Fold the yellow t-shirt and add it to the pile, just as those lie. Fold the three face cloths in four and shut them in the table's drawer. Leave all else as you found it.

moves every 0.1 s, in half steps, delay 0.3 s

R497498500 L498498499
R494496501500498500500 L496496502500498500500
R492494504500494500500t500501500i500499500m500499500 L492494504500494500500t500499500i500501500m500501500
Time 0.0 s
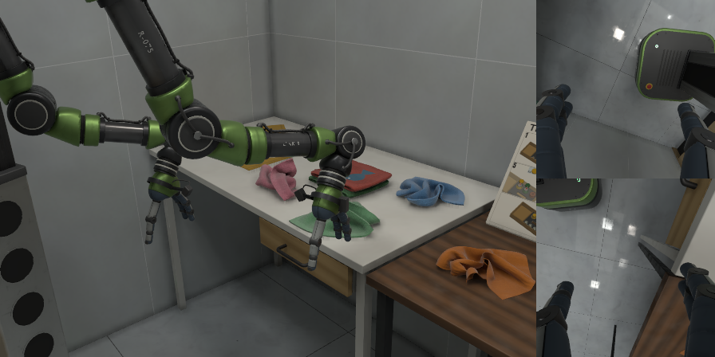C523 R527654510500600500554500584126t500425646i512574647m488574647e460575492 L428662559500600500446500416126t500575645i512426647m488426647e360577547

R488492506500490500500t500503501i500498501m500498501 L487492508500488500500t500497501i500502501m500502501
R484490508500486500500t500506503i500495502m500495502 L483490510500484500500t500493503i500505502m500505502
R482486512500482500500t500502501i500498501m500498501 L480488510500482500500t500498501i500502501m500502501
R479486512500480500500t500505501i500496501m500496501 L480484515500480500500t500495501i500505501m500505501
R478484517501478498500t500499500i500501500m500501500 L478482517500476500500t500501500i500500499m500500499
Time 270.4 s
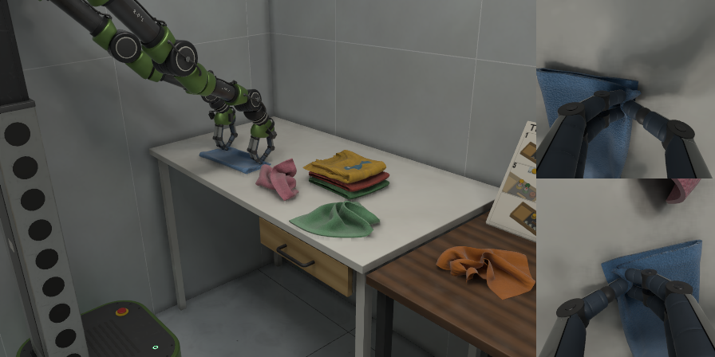C523 R484671700489599499420491441000t500494642i512508645m488508645e429566635 L449671741497599489571509570000t500506641i512492644m488492645e374565701

R501498498505500494500t500493501i500509502m500509502 L500496500507500495500t500507501i500491502m500490501
R500498497505502494500t500495500i500511501m500510501 L500496500507500495500t500504500i500490501m500490501
R500498497505502494500t500497500i500510501m500510501 L502496501507500495500t500503500i500490501m500490501
R500498500505500494500t500497500i500510500m500510500 L500496503505500494500t500503500i500491500m500491500
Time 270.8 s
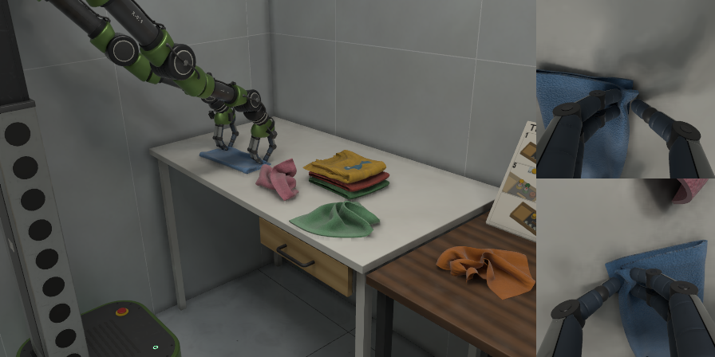C523 R485670701492600502420494441011t500485645i512513646m488513646e427568633 L450671742500600492571506570012t500515645i512486646m488487646e371568700

R500496500502500494500t500496500i500509500m500510500 L500496503505500494500t500505500i500491500m500491500
R502496501502500494500t500496500i500508500m500508500 L499496502505498494500i500493500
R500494500505500494500m500506500 L502492501
R501488498504500495500m500503500 L500486500503500497500i500498500m500499500
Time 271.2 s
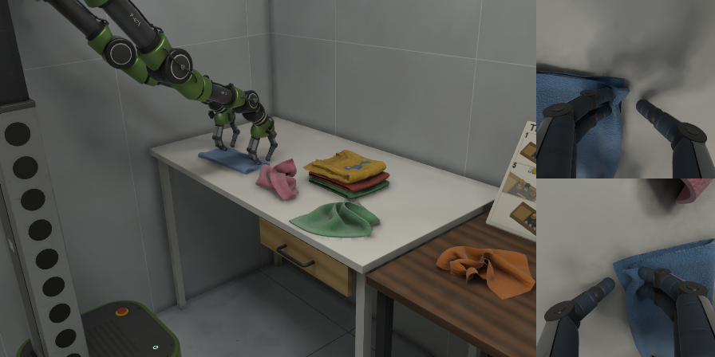C523 R486670701496600505419500441029t500478646i512524647m488524647e425571631 L451670742504600496571500570031t500522646i512475647m488475647e369570698

R500478497i500501501m500501500 L500476500i500500501m500501500
R498464499i500499501m500498500 L497464500i500503500m500504500
R497452497i500495500m500495500 L498452499i500505500m500505500
R497444497i500494500m500494500 L497446497i500505500
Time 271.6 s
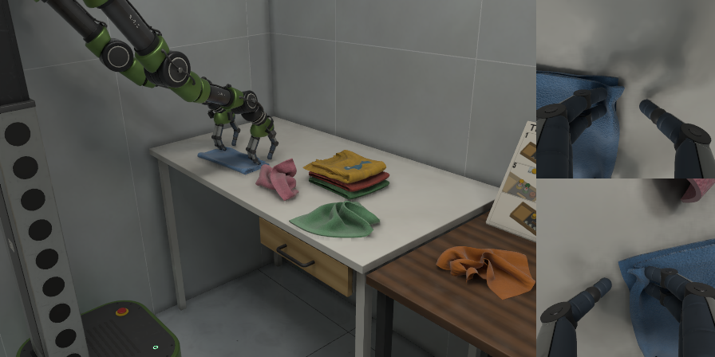C523 R486669702499600507419504441040t500474646i512531646m488531647e423572629 L451669743506600498571497571040t500526646i512469647m488469647e367572697

R497442497 L497442497i500504500m500503500
R494444495 L494444495
R489446491 L489446491
R482446488 L480446486
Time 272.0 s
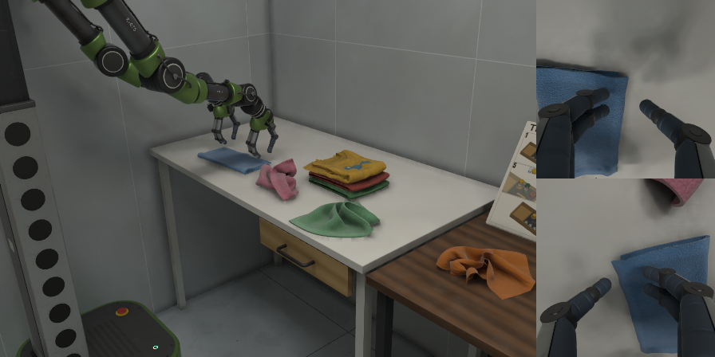C523 R486662702500600507419504441037t500474646i512528647m488528647e420576625 L451662743507600498571496570036t500526646i512473647m488473647e362575695

R476448482 L474448481
R471450479 L471450479
R471454476 L469454477
R474464478 L474464478
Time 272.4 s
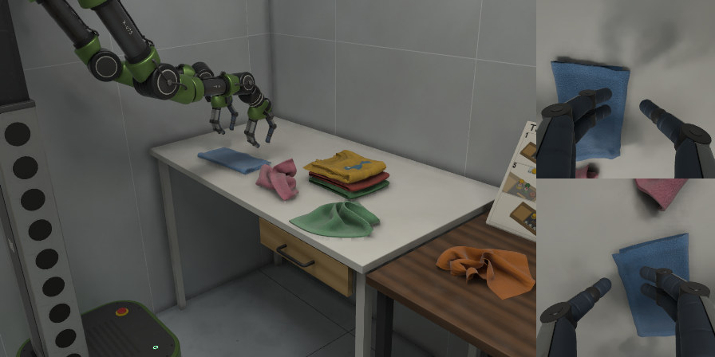C523 R485652700500600507419504441035t500474646i512526647m488525647e416579621 L450652742507600498571496570034t500526646i512475647m488475647e357579692

R480474483 L480474483
R488486490 L488486490
R494494495
hold
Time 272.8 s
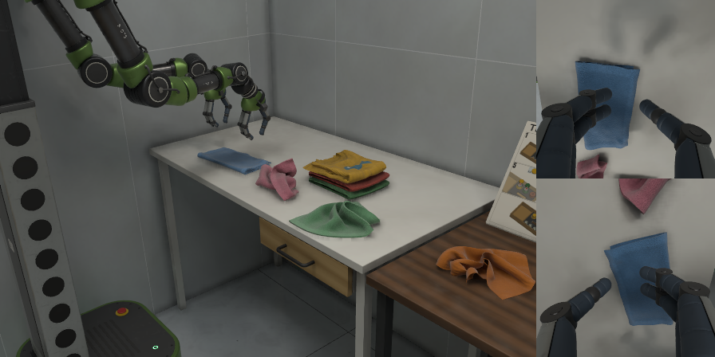C523 R480644697500600507419504441035t500474646i512525647m488525647e411583615 L444644738507600499571496570034t500526646i512475647m488475647e350583688

hold
hold
hold
L500498500
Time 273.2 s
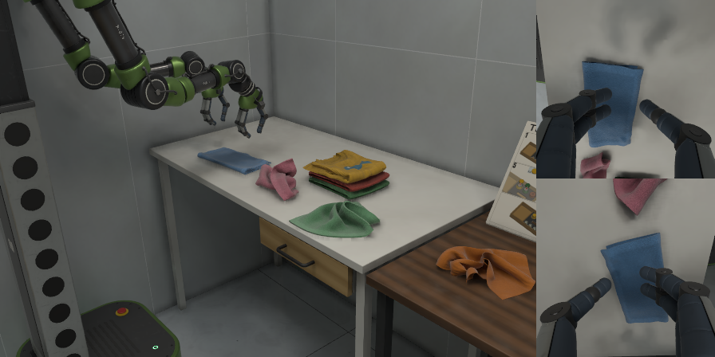C523 R478642695500600507419504441035t500474646i512525647m488525647e410583614 L443642737507600498571496570034t500526646i512475647m488475647e349583687

hold
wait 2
R497496495501502498500 L501496496500494500500
R495492488501502496500t500499500i500501500m500501500 L504494493500490500500t500501500i500499500m500499500
R491488480502502494500 L505494488500484500500
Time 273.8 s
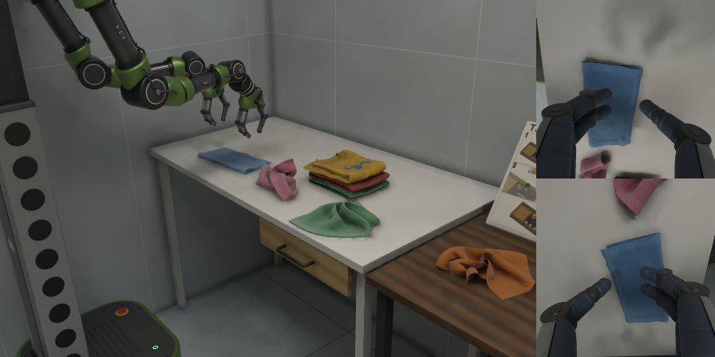C523 R478642696500600507419504441035t500474646i512525647m488525647e410583614 L443642737507600498571496570034t500526646i512475647m488475647e349583688

R488484474502502491500t500499500 L506492487500480500500
R484480469503504490500m500501500 L506492484500474500500m500499500
R482476465503504490500t500498500i500502500m500502500 L508490481499468502500t500501500i500499500m500499500
R480474458505506488500 L511488478499462502500m500499500
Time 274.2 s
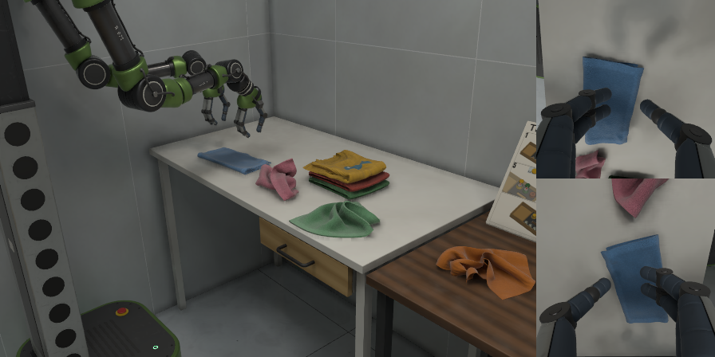C523 R478641693502600508419507442036t500473646i512526647m488526647e408584612 L444642736507600499566497575035t500527646i512474647m488474647e350583687

R478472454504506485500t500497500i500503500m500502500 L513486477499460502500t500502500i500498500m500498500
R477472450504506485500m500502500 L513486475499458502500
R477470450504506485500t500498500i500502500m500502500 L512486473497456503500t500502500i500498500m500498500
R477470450506506484500m500502500 L513484475497456503500
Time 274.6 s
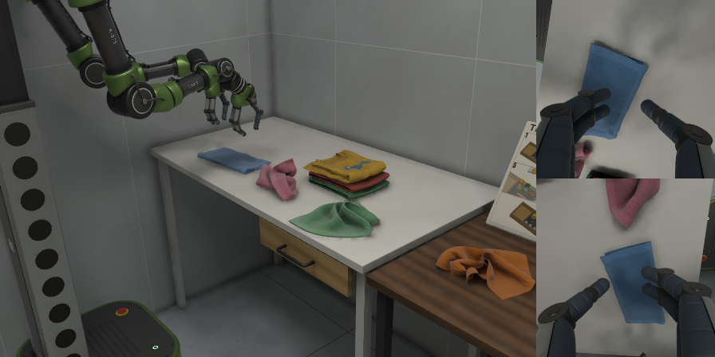C523 R475637687510599510418514445039t500471646i512528647m488528647e402587605 L446640733506600499549498587037t500528646i512474647m488474647e352582686

R475470451506506484500t500498500i500502500m500503500 L512484476497456503500t500502500i500498500m500498500
R477470453506506484500m500502500 L513486475499458502500t500501500m500499500
R478470451504506485500t500497500i500503500m500502500 L513488475499458502500t500501500m500498500
R477470450504506485500m500502500 L513486475499456502500t500501500m500499500
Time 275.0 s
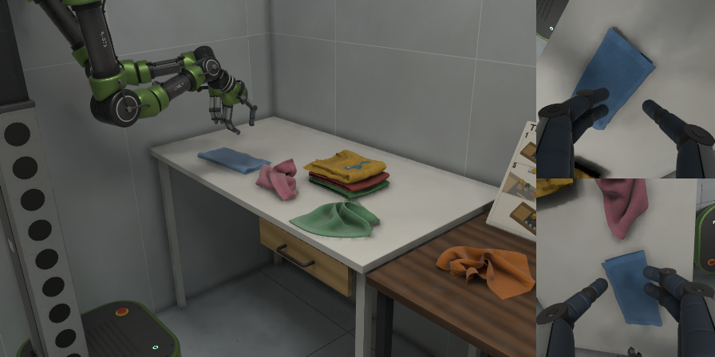C523 R471631678520597513417524449044t500469646i512530647m488530647e394589595 L449638728505600499523499597041t500530646i512472647m488472647e358580685

R475470451504506485500t500498500i500503500m500503500 L512486476497456503500t500502500i500498500m500498500
R475472451506508484500m500502500 L513484475497456503500
R475472451504508483500t500498500i500502500m500502500 L512486476497458503500t500502500m500498500
R477472450503506484500m500502500 L510486475497458503500
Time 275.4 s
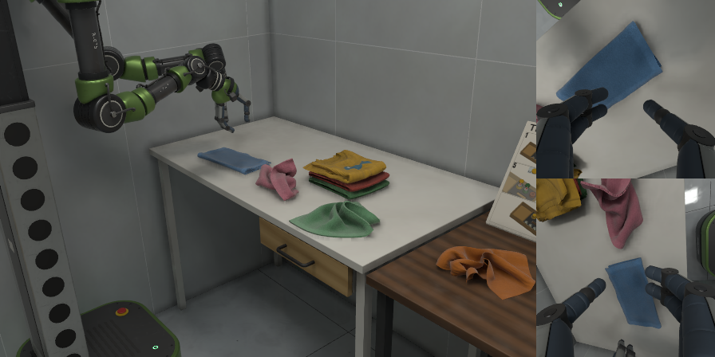C523 R467626669530594515418533453049t500466646i512532647m488532647e386590585 L451635724505600500496500600044t500531646i512470647m488470647e365576685

R478470451504506485500t500497500i500502500m500503500 L512486473499458502500i500498500
R477470453504506485500m500502500 L513486475499456502500t500501500m500499500
R477470453506506484500t500498500i500503500m500502500 L512486476499456502500t500502500m500498500
R477474455504506485500 L511486478497460503500
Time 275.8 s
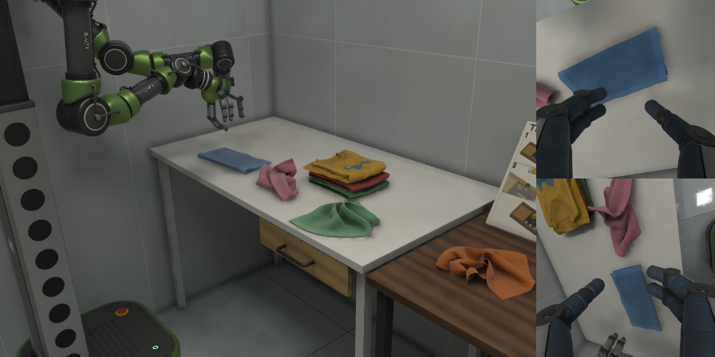C523 R464621660540590516420543457052t500465646i512534647m488534647e379588574 L454633719503600499469502595047t500533646i512469647m488468647e372572684

R479476459503506487500t500498500m500502500 L509488479497464503500i500499500
R481478466503504490500 L508490484499470502500
R484482472503504490500i500501500 L506490487499474502500
R488486477502504491500 L505492488499480502500
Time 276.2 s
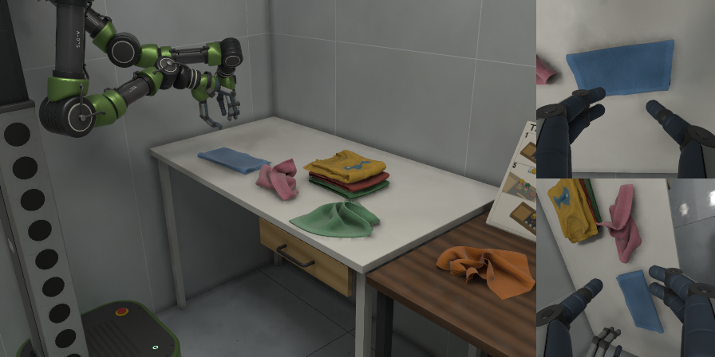C523 R460615652548586517423551462057t500463646i512537647m488536647e373586564 L456631715502600499445502584050t500534646i512467647m488467647e379566684

R491488482 L502492491499484502500
R493494489501502496500 L499496494
L500498497498496499500
hold
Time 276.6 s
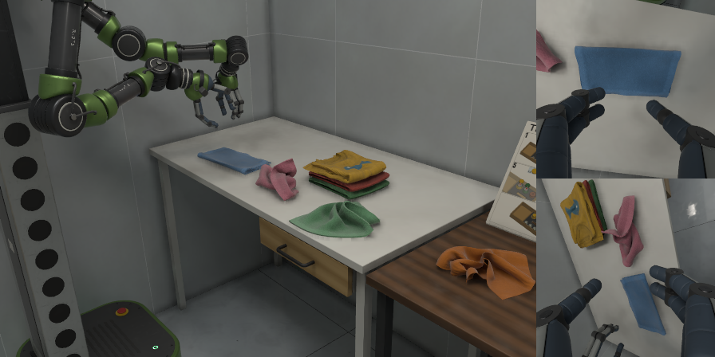C523 R458612647554582518425556465059t500461646i512537647m488537647e370583557 L458629712501600499433501574051t500535646i512467647m488467647e385561684

hold
L496498502
hold
hold
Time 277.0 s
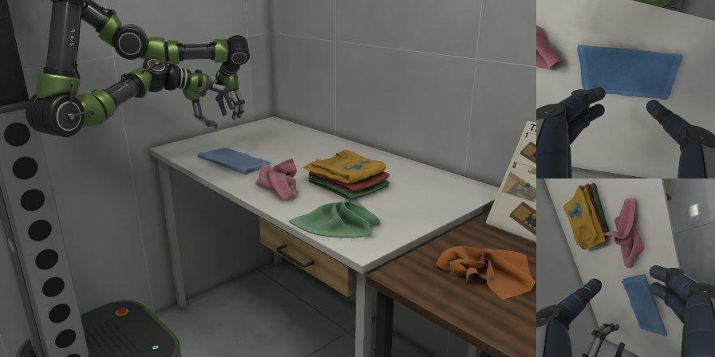C523 R458612646555582518426557466059t500461646i512537647m488537647e370582556 L458629712501600498431502572051t500535646i512467647m488467647e386560685

hold
R496498499
R494498501
hold
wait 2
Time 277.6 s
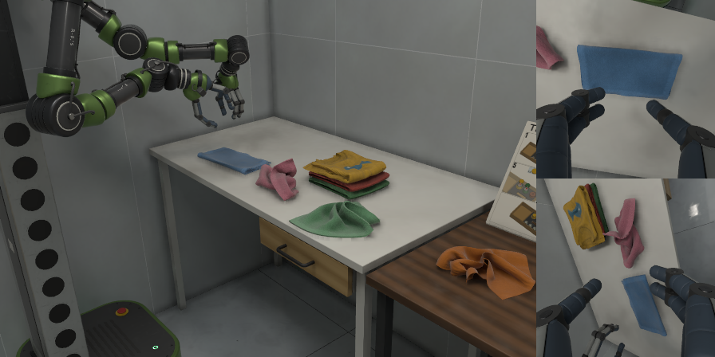C523 R458612646555582518426557466059t500461646i512537647m488537647e370582556 L458629712501600498431502572051t500535646i512467647m488467647e385560685

R497500500
R497506500e500508503 L496506502e502506501
R497520500e500522503 L496518502e502520501
R497534500e500538503 L497536500e500536500
R497548500e500548503 L497550500e503544500
R498560499e499550502 L498560499e504546501
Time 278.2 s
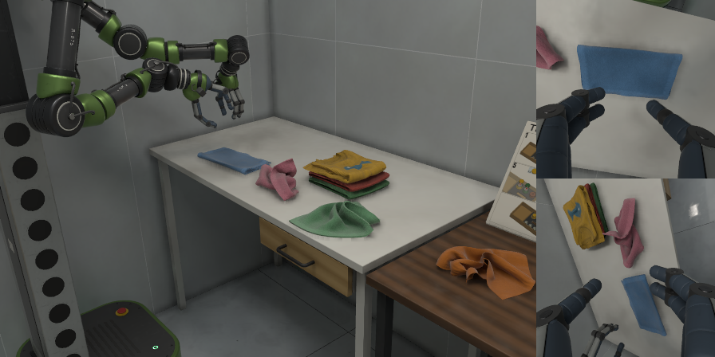C523 R457612646555582518426557466059t500461646i512537647m488537647e370583556 L458630712501600498431502572051t500535646i512467647m488467647e385560685

R498558499e499550502 L497556500e503546500
R497552500e499550502 L497550500e503546500
R497546500e500550503 L497546500e500548500
R497550500e500550503 L496550499e502548501
